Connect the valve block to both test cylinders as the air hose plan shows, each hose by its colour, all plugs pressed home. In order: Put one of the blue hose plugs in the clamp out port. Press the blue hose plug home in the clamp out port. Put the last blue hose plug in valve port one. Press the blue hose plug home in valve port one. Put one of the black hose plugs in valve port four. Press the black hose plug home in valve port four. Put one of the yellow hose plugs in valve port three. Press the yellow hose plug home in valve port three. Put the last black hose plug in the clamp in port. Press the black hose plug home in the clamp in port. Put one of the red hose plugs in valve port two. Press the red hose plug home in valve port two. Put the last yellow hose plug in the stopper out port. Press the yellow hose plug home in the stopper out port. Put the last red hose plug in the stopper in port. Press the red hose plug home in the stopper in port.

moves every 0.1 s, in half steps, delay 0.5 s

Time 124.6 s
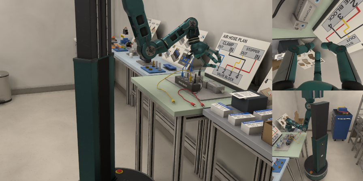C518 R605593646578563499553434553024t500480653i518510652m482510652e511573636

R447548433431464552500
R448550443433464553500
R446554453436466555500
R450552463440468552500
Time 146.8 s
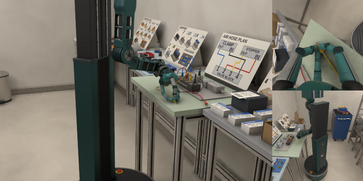C518 R550628613524569432476572565006t500494652i512507653m487508652e486575624

hold
hold
hold
R500502500
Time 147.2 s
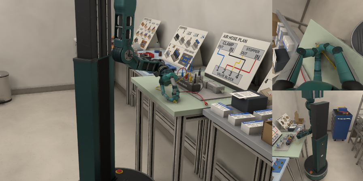C518 R550628613524569432476572565002t500504645i510506652m489506651e486575624

hold
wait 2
R500500500
hold
R500498500
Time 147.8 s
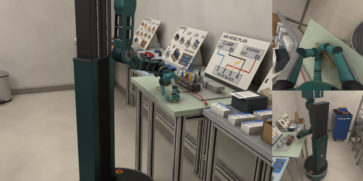C518 R550628613524569432476572565002t500504645i510506652m489506651e486575624

hold
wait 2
R500492500
R500484500
R500474500
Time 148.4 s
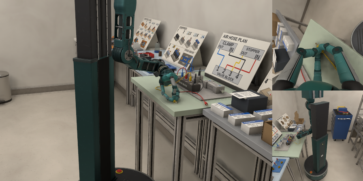C518 R550628613524569432476572565002t500504645i510506652m489506651e486575624

R501464503
R508452514506498501500
R520444529511492505500
R537436551521484508500
R551432566528478512500
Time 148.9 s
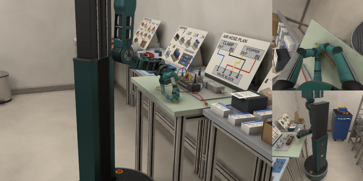C518 R550626614524569432476572565002t500504645i510506652m489506651e486575624

R560432574528478515500
R567436574528482515500
R576442572530486516500
R582450569534488518500
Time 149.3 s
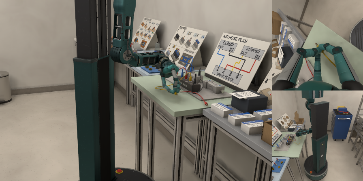C518 R552617617525573436474569568002t500504645i510506652m489506651e485575623

R589462568539492524500
R593474566544496527500
R594486562546502528500
R587500557548506529500
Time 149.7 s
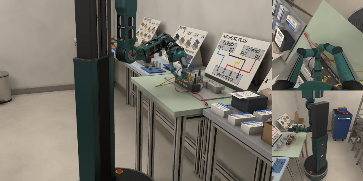C518 R564603632525586456457551575002t500504645i510506652m489506651e493575630

R577510551549510527500
R545510530532508517500
R513504510
hold
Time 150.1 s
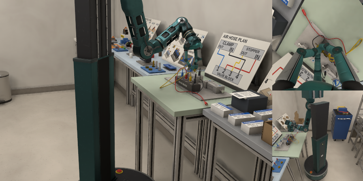C518 R582595647511598483447520582002t500504645i510506652m489506651e515571643

R497498501500500500500
R516510512515504509500
R549532532543510522500
R563548538560512529500
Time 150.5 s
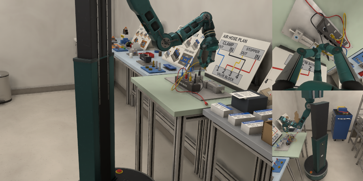C518 R597596658492599513450485586002t500504645i510506652m490506651e536562645

R551554528560512529500
R528550515550510521500
R513540506538508514500
R503528502525504508500
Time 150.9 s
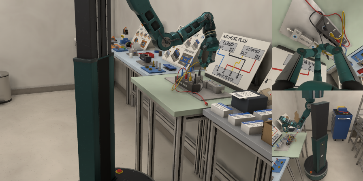C518 R597597660489598517452480585002t500504645i510506652m489506651e538561645

R502520501516502505500
R503514499508502502500
hold
hold
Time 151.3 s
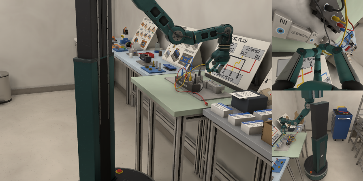C518 R608608667473577557468437570002t500505645i510506652m489506651e552551637

R498500499500500500500
hold
hold
hold
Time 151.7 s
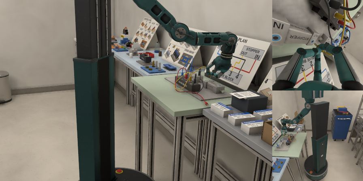C518 R608612668471570566471428564002t500505645i510506652m489506651e555549635

R501504503502500501500
R500506504502500504500
R500508504502500504500
R500508504502500504500
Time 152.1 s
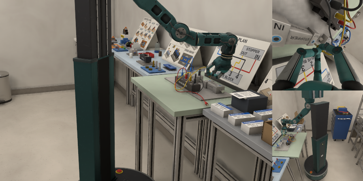C518 R608612668471570566471428564002t500505645i510506652m489506651e555549635

R499508502
R502506501
R500508500
R500510500
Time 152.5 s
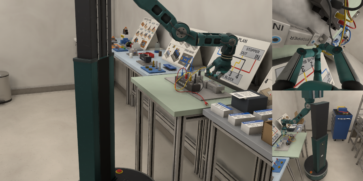C518 R608612668470568566473427563002t500505645i510506652m489506651e556547635

R500510500
R500508500
hold
hold
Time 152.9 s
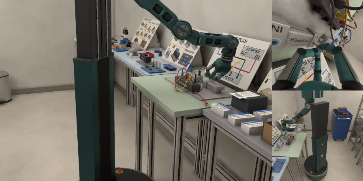C518 R608614669469567567474426562002t500505645i510506652m489506651e557546636

hold
hold
hold
hold
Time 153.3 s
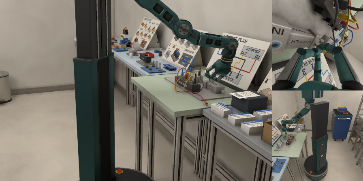C518 R608615669469567567473426562002t500505645i510506652m489506651e558545636

hold
R500504500485500493500
R501504498471500487500
R498504499465500484500
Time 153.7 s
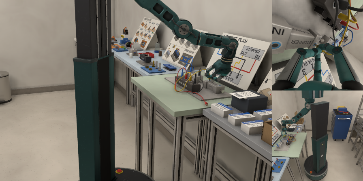C518 R608616669469567567473426562002t500505645i510506652m490506651e558545636

R498504499465500484500
R500506500471500487500
R500506500477502491500
R499504502
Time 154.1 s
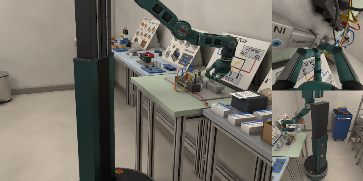C518 R608616668472575560470434568002t500505645i510506652m490506651e555548638

R498502503496500500500t500516487
Rt500489508i499500501m499500502
Rt500491508i497498501m502499502
Rt500482507i502501501m498501501
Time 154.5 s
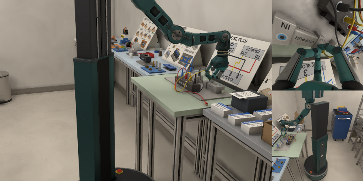C518 R608616668480587545465451579001t500505645i509505651m491505651e550553642

Rt500481504i503502499m497502499
Rt500485503
Ri503502499
R500498500i502501500
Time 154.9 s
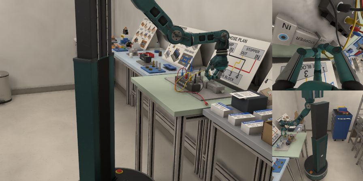C518 R608617668480589542465454581002t500503647i510506653m489506652e549553643

Rt500499500
hold
hold
R500498500498500499500
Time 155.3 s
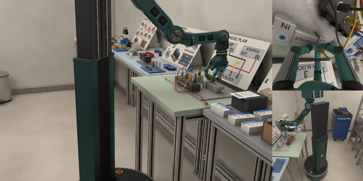C518 R608617668480589542465454581014t500485652i513508652m487508652e549553643

R498494503488500493500
R497488510478500489500
R492486514472500488500
R493484515471500487500
R494486513471500487500
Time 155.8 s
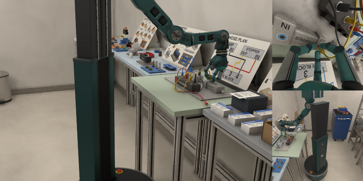C518 R608616668481589542465454581016t500484652i514508652m486508652e549553643

R494486510471500487500
R494486510471500487500
R493486512472500488500
R497490510484500492500
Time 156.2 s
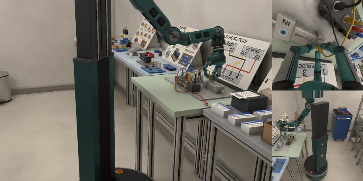C518 R607614670489596525461473588016t500484652i514508652m486508652e545555649

hold
hold
hold
Rt500505500i496498500m503498500
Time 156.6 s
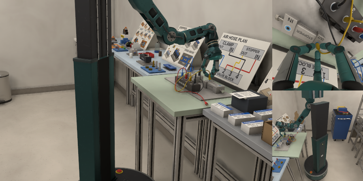C518 R606611671498600507460493591016t500484652i514508652m486508652e542556653

Rm504498500
Rt500505500i496498500
Rt500505500i496497500m504498500
Rt500505500i496497500m504498500
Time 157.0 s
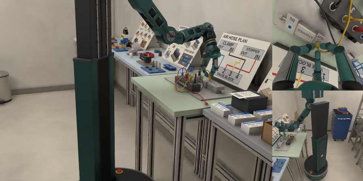C518 R606611672500600502460498592016t500484652i514508652m486508652e541556656

Rt500505500i495497500m504498500
Rt500500499i495497500m504498500
Rt500499499i499499499m505497499
Rt500505498i495497497m504497498
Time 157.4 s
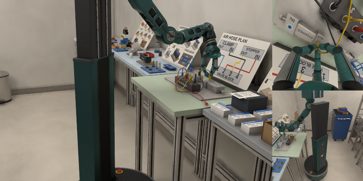C518 R606610672500600502460498592008t500489653i511506653m489506652e541556656

Rt500508497i491495494m508495495
Rt500508497
hold
R500504500
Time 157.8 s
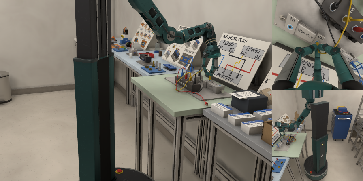C518 R606610672500600502460498592002t500490653i508505654m491505653e541556656

R500512500
R501522498
R499528497499500502500
R499530497
R498526499
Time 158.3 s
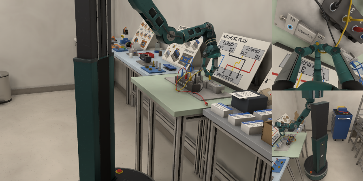C518 R606610672500600502460498592001t500492652i508505653m492505653e541556656

R497516501
R497508501
R497502501
R497498501
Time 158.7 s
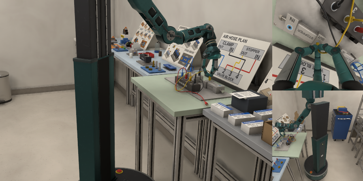C518 R607612671500600502460498592001t500493652i508505653m492505653e542555656

R497496501
hold
hold
hold
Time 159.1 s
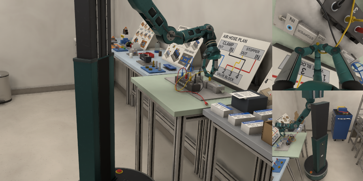C518 R607612671500600502460498592001t500493652i508505653m492505653e541555656

Rt500505498i492495496m507496496
R500498500t500499499i498499498m502499498
Rt500491500i506503499m494503499
Rt500487500i509505499m491505499
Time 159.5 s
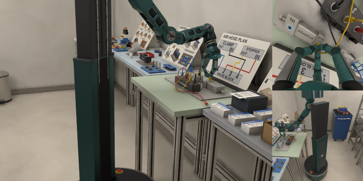C518 R607612671499600502460498592001t500493652i508505653m492505653e541556656

Rt500488501i510506500m490506500
Ri509505501m494504501
Rt500498500i507504500
hold
R500496500
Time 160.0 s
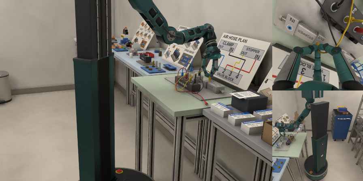C518 R606612671499600502460498592010t500486652i511506652m488507652e541555656

R500490500i501501501
R498478499i500500501
R499464495
R499456490i498499500
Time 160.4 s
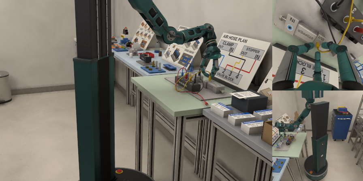C518 R607612671499600502460498592026t500479652i520512652m482510653e541555656

R500456488i498499500
R501460475498502496500i497498500
R505464449488508488500
R501478421481510481500
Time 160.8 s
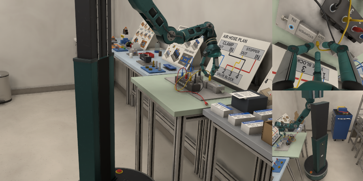C518 R606607671500600502460498592027t500480652i521512653m482510653e541555656

R490500400475510483500
R478526390471508487500
R467544393466504491500
R458554400463502492500
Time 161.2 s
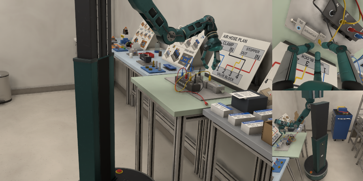C518 R607599667502600500461500592025t500480652i519511653m482510653e542556655

R456556403461502491500
R455556400460500489500
R456554399459500491500
R460550403461500491500
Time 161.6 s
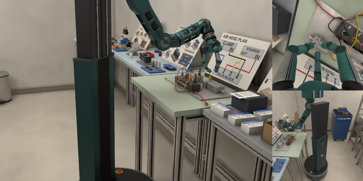C518 R603602643513597478468525592024t500480652i518510653m482510653e531565646

R466542421467502492500
R474534442475502494500
R486528466484502495500
R493520481490502497500
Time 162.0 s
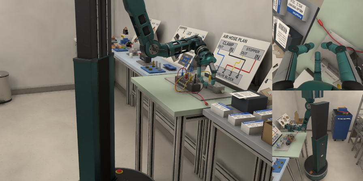C518 R594613621519586452471552581024t500480652i518510653m482510653e517571639

R497510493
hold
R500500500
hold
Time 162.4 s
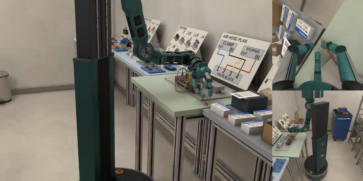C518 R589621607522574437475567570024t500480652i518510653m482510653e511573636

R500504500
R500516500
R500524500
R498526499
R500520500
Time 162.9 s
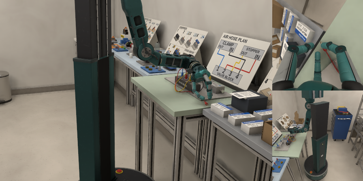C518 R589622606523573435476568569024t500480652i518510653m482510653e511573636

R500514500
hold
R500502500
hold
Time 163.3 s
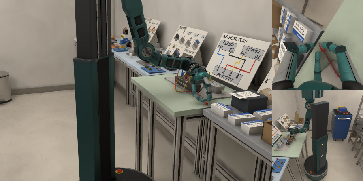C518 R589626606523573435476568569024t500480652i518510653m482510653e513573636

hold
Rt500504500i496498500m504498500
Rt500505500i495497500m505497500
hold
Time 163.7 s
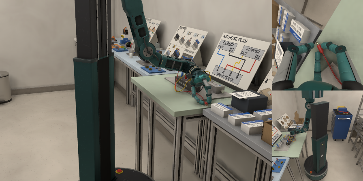C518 R589628606523573436476568569024t500480652i518510653m482510653e514573637

Rt500505500i495497500m505497500
Rt500505500i495497500m505497500
Ri497498499m503498499
Rt500505500i500500499m500500499
Rt500505500i500500499
Rt500505500
Rt500505500
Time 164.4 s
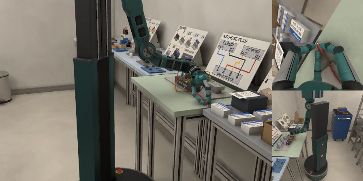C518 R589628606523573436476568569014t500485652i513508653m486508653e514573637

Rt500505497i490494495m509495495
Rt500514490i477487485m522487486
Rt500523482i467481472m533481473
R500502500t500525480i464479465m536479467
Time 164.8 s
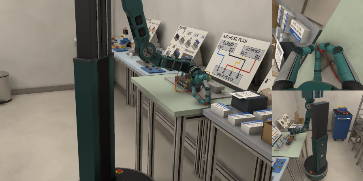C518 R589628606523573436476568569009t500491652i513507653m487508653e514573637

Rt500521482
Rt500518485
Rt500517486
hold
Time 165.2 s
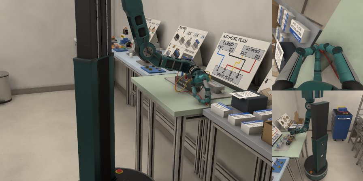C518 R589628606523573436476568569001t500497650i510506652m489506651e514573637

hold
R500500500
hold
R500498500
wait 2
R500492500
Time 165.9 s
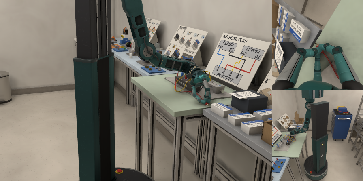C518 R589628606523573436476568569002t500504645i510506652m489506651e514573637

R500484500
R500474500
R501464503
R503458514504500500500
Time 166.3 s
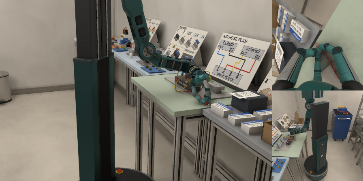C518 R589628606522573436476568569002t500504645i510506652m489506651e513573637

R510458530512502503500
R519456549527504509500
R530454563540506515500
R538454565549508516500
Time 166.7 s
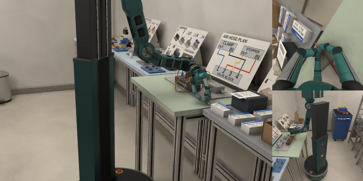C518 R589625606523573436476568569002t500504645i510506652m489506651e512573636

R544458559552508515500
R547462554554510514500
R547468550554512514500
R546476544554514512500
